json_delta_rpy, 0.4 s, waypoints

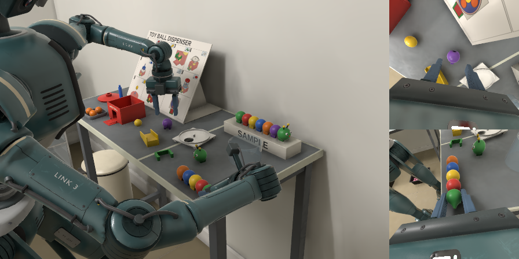R 438 -4 23, -50 67 -54, 80 60 1, 33. L 318 423 69, 1 0 -100, 97 -26 1, 56. Base. Camera 406 -790 574, 0 90 -43, 100 -3 -5

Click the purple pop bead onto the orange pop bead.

{"right": {"position": {"x": 0.2, "y": -0.1, "z": -0.9}, "rotation": {"roll": -0.1, "pitch": -0.1, "yaw": 0.0}, "grip": 0.00}, "left": {"position": {"x": -0.9, "y": 7.2, "z": -3.0}, "rotation": {"roll": 0.1, "pitch": 0.1, "yaw": 2.5}}, "base": {"forward": -0.1, "left": -0.1, "turn_left": 0.0}}
